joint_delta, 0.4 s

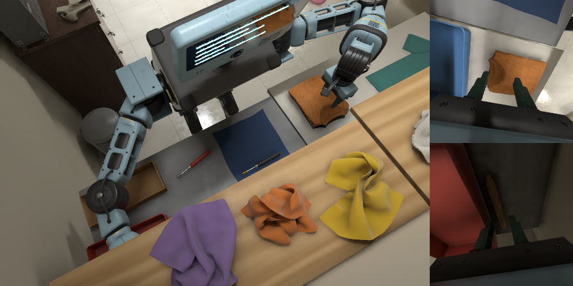R joints 117 48 -88 58 68 -91 -80, 625 -533 75, -1 -34 -94, 100 -1 0, 33. L joints 137 80 -85 138 107 -101 -31, 336 330 190, 0 0 -100, -100 1 0, 50. Torso joints 334. Base. Camera 610 -234 1045, -35 13 -93, 47 88 -6

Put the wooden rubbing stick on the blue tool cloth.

R488495510468518511474500 B500500500
